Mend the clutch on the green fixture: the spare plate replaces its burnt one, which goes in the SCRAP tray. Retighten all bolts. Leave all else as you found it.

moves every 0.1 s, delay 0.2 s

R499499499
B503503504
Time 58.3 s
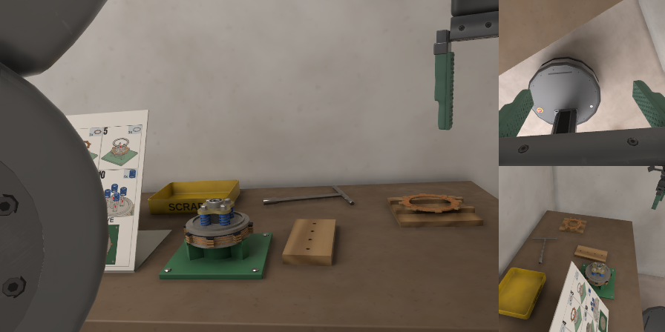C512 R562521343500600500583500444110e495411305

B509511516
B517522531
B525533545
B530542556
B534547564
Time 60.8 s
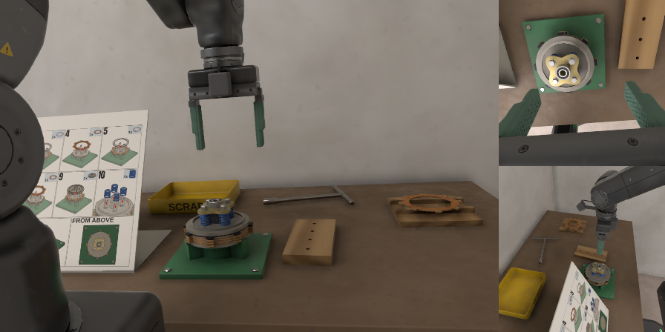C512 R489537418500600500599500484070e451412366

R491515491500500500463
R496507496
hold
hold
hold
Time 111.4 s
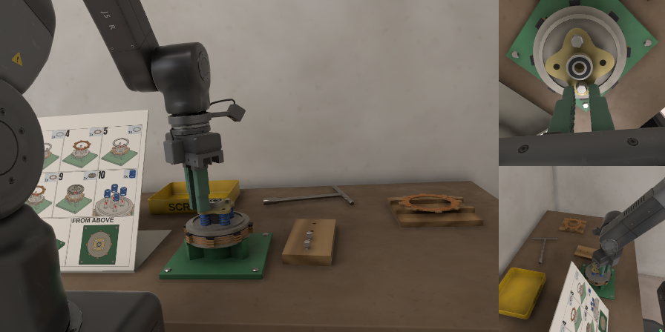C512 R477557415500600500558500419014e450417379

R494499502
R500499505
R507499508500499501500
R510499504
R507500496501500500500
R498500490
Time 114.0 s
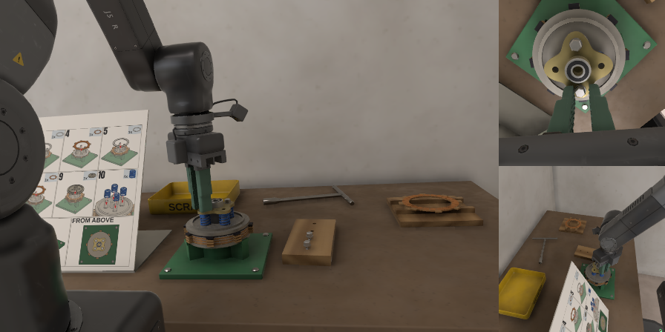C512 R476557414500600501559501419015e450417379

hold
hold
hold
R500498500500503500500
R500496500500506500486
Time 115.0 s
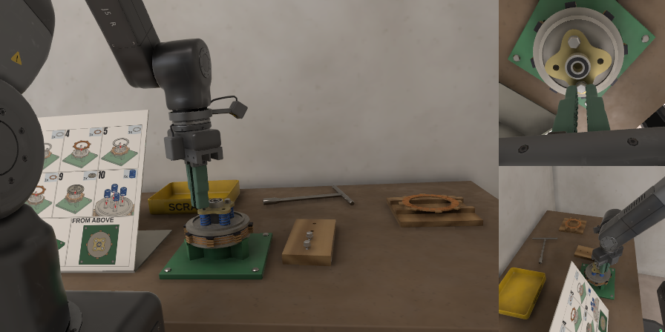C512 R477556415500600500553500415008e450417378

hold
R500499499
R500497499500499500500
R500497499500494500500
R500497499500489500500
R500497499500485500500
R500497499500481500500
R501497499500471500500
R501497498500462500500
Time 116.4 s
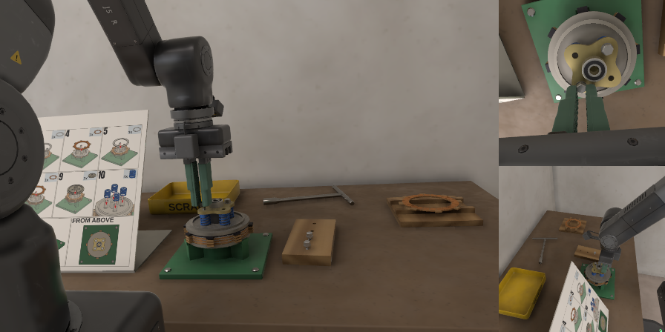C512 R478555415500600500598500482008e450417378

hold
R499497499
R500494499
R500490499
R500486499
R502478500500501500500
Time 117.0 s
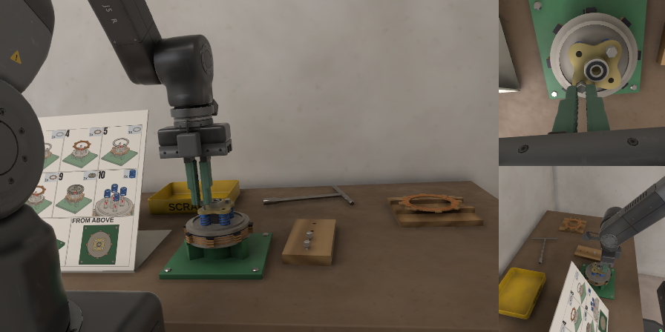C512 R478554415500600500599500484008e449416375

R507472502500503500500
R519473505500509500500
R531480508500515500500
R541490510500519500500
R544499511500521500500
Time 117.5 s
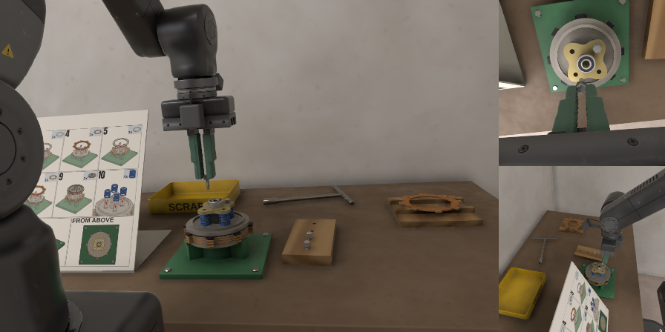C512 R484541416500600500597500474008e450413368

R540507511500519499500
R535513509500517499500
R531523508500515499500
R530532508500514499500
R530537508500515500500
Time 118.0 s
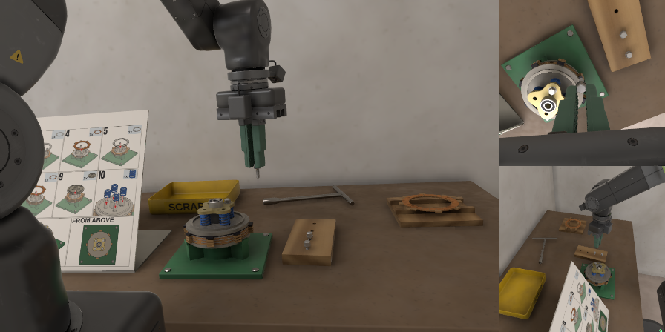C512 R505544423500600500582500442008e463420378

R530537508501515500500
R528535506501513499500
R524530505500511499500
R516520504500508499500
R509511502500505499500
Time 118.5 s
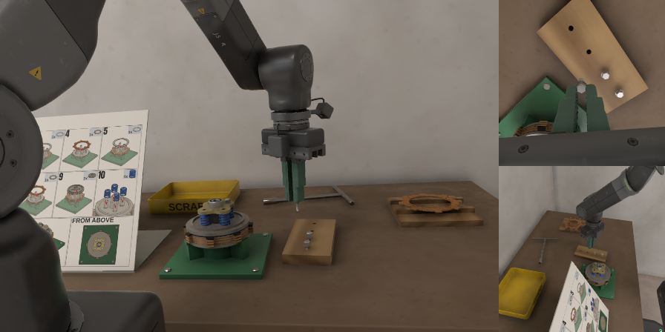C512 R521564428500600500564500423008e478434392

R503504500
R500501500501501500500
hold
R499499499500500500500
hold
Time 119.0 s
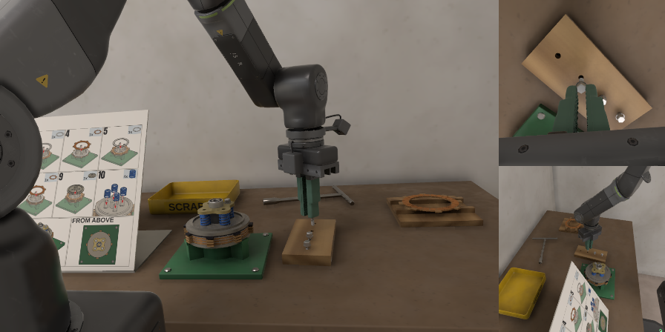C512 R525569429500600500558500419008e480437394

R498503499
R497508499
R498509499
R499507500
R499506499
R499506499
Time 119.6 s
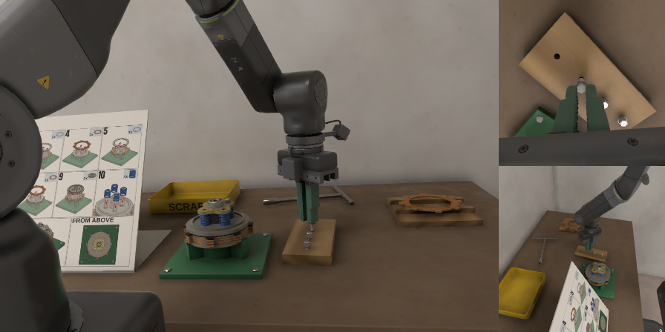C512 R525572429500600500558500419008e481439396

R499504499
hold
hold
hold
hold
hold
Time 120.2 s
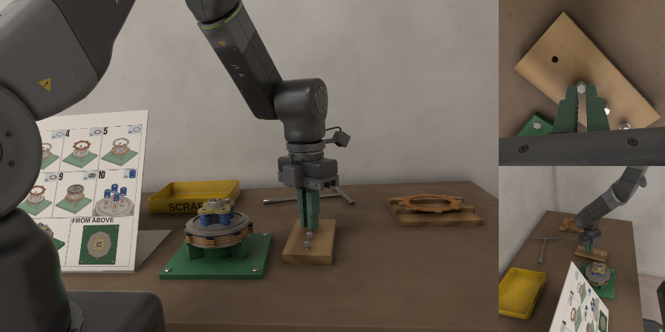C512 R525575429500600500558500419008e482440397

R498498500
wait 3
R499500499500500500510
R499499499500500500509
hold
hold
R499496499
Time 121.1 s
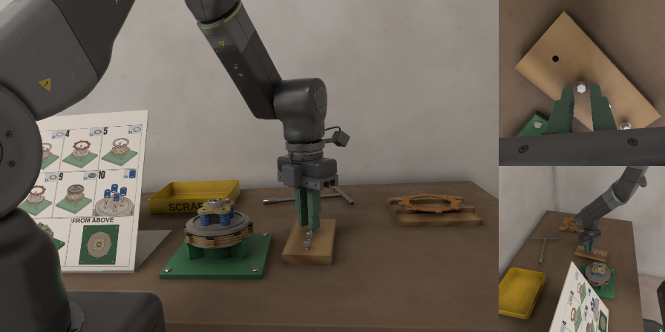C512 R524574429500600500558500419018e482440397

R497488499500501500500
R489479498500506500500
R477473496500514500500
R468471495500520500500
R462473495500523500500
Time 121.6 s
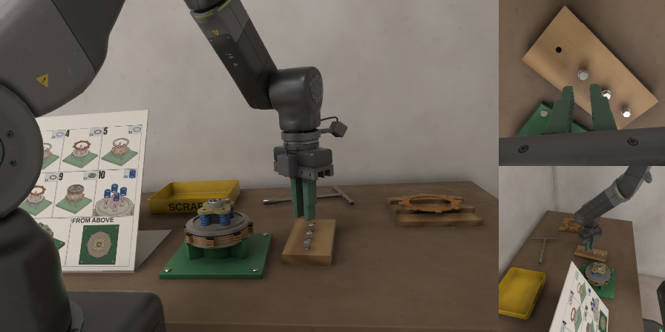C512 R520567428500600500550500413017e477434393

R460475494500525500497
R459477493500526500500
R460481494500525500500
R463488494500524500500
R471494495500519501500
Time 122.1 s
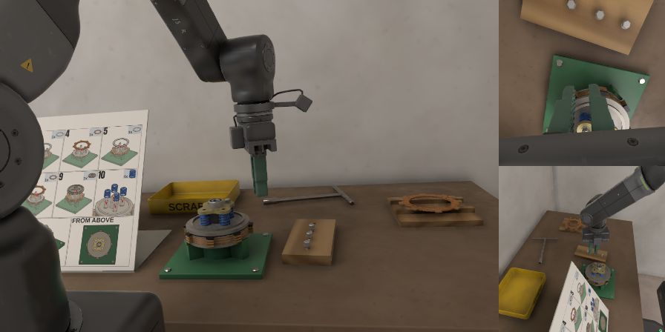C512 R499554425501600500505500400014e461422383

R481499497500512501500
R489501498500507500500
hold
hold
hold
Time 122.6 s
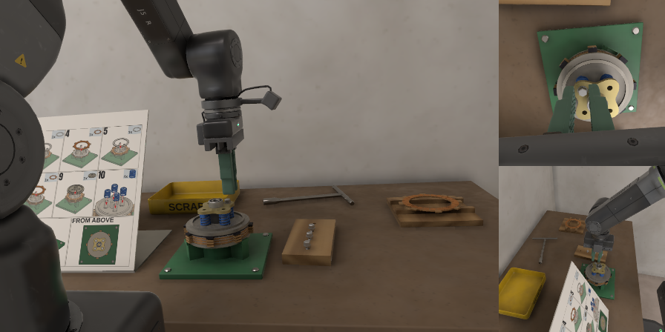C512 R489553423500600500484500401014e455419381

hold
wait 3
R500504499
R500509499
R500510500500500501500
R499508499500500501486
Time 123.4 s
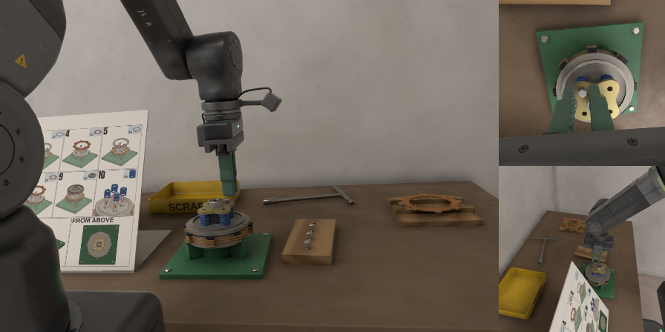C512 R490555423500600500484500401014e456420382

R499504499
hold
hold
hold
hold
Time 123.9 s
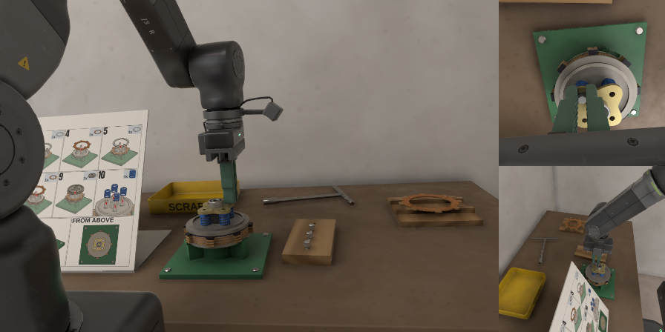C512 R490557423499600500484499401008e457421384

R500499500500497500500
R500499501501481500500
R500499502501463500500
R499499503501451500500
R499499503501445500500
R498499503501442500500
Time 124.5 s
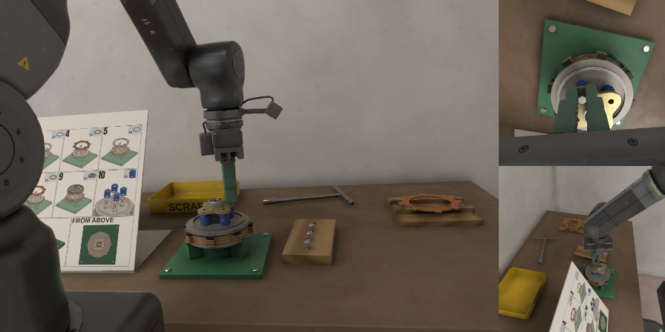C512 R489557424499600500532500405008e457421384

R497499502501446500510
R498499501501466500506
hold
hold
R499500499500504500500
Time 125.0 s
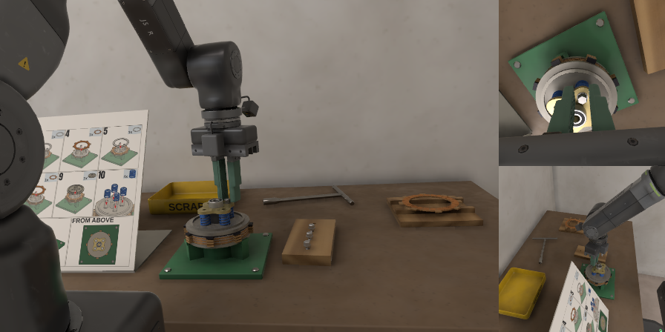C512 R489557425500600500587500451014e456422385

R500501498500524500500
R501502497500542500500
R501501497500532500500
R500500499500512500500
hold
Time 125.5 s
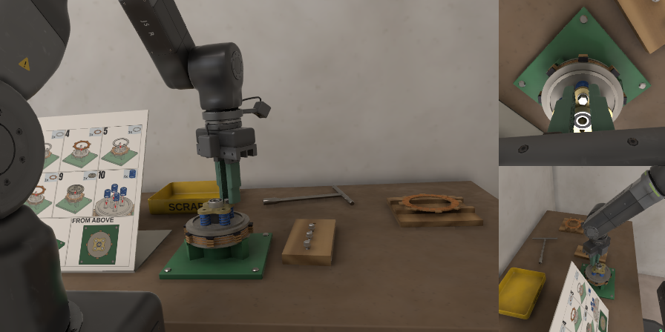C512 R489558424500600500560500420014e457422385

hold
R503499498
R506499496
R499500493
R492499490500499499500
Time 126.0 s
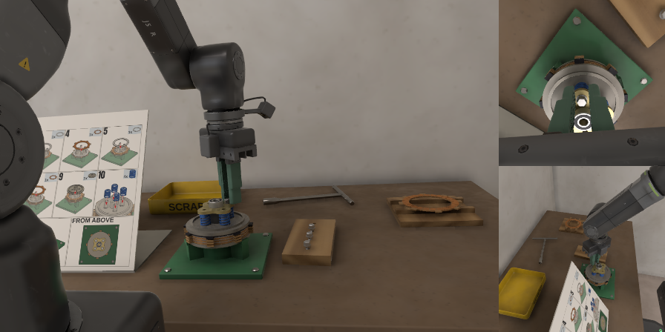C512 R490558424499600500558501419015e458422385

R489499494
R493499502
R502499509
R510500510
R510500504
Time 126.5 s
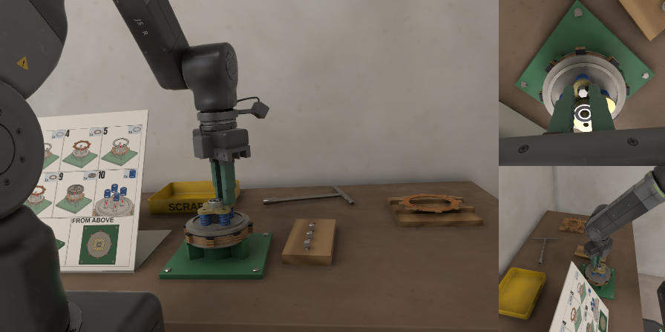C512 R488558423500600499559500419015e456422385

R506500495
R497499489
R490499489
R488499494
R493499502
